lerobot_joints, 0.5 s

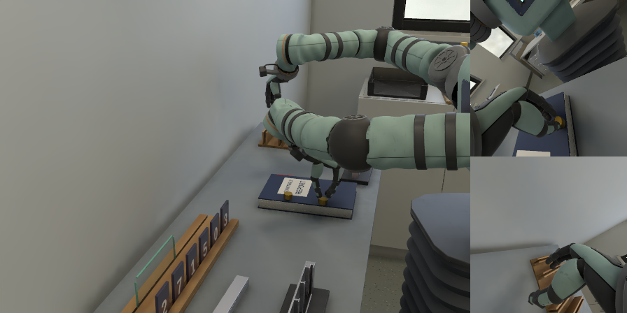R joints 51 89 -39 108 102 -126 148, 466 -487 155, 0 0 -100, 26 -97 0, 55, tips 12 5 105, 18 73 106, 3 73 106. L joints 92 4 -78 61 151 -99 -62, 363 -144 52, 0 0 -100, 95 30 0, 9, tips 12 -29 105, 18 -49 105, 4 -52 107. Torso joints 239. Base. Camera 535 1004 571, 2 -93 -35, -100 -3 1
{"right_j1.pos": 50.6, "right_j2.pos": 89.2, "right_j3.pos": -38.8, "right_j4.pos": 107.8, "right_j5.pos": 102.1, "right_j6.pos": -125.8, "right_j7.pos": 148.0, "right_grip.pos": 68, "right_thumb_x.pos": 12.3, "right_thumb_y.pos": 5.2, "right_thumb_z.pos": 104.8, "right_index_x.pos": 17.7, "right_index_y.pos": 72.8, "right_index_z.pos": 105.6, "right_middle_x.pos": 3.4, "right_middle_y.pos": 73.2, "right_middle_z.pos": 105.6, "left_j1.pos": 92.0, "left_j2.pos": 4.5, "left_j3.pos": -77.9, "left_j4.pos": 61.3, "left_j5.pos": 151.2, "left_j6.pos": -99.5, "left_j7.pos": -62.1, "left_grip.pos": 11, "left_thumb_x.pos": 12.4, "left_thumb_y.pos": -29.0, "left_thumb_z.pos": 104.9, "left_index_x.pos": 18.1, "left_index_y.pos": -49.1, "left_index_z.pos": 105.3, "left_middle_x.pos": 3.7, "left_middle_y.pos": -52.3, "left_middle_z.pos": 106.7, "t1.pos": 238.9, "forward.pos": 0.0, "left.pos": 0.0, "turn_left.pos": 0.0}

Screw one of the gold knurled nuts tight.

{"right_j1.pos": 50.5, "right_j2.pos": 89.4, "right_j3.pos": -38.7, "right_j4.pos": 107.9, "right_j5.pos": 102.1, "right_j6.pos": -125.6, "right_j7.pos": 147.8, "right_grip.pos": 68, "right_thumb_x.pos": 12.5, "right_thumb_y.pos": 4.8, "right_thumb_z.pos": 104.9, "right_index_x.pos": 17.6, "right_index_y.pos": 72.9, "right_index_z.pos": 105.6, "right_middle_x.pos": 3.5, "right_middle_y.pos": 72.9, "right_middle_z.pos": 105.6, "left_j1.pos": 95.1, "left_j2.pos": 20.5, "left_j3.pos": -87.2, "left_j4.pos": 89.6, "left_j5.pos": 123.6, "left_j6.pos": -51.1, "left_j7.pos": -24.1, "left_grip.pos": 9, "left_thumb_x.pos": 12.7, "left_thumb_y.pos": -29.3, "left_thumb_z.pos": 104.9, "left_index_x.pos": 18.0, "left_index_y.pos": -49.5, "left_index_z.pos": 105.5, "left_middle_x.pos": 3.7, "left_middle_y.pos": -49.8, "left_middle_z.pos": 105.5, "t1.pos": 238.0, "forward.pos": -0.1, "left.pos": -0.1, "turn_left.pos": 0.0}
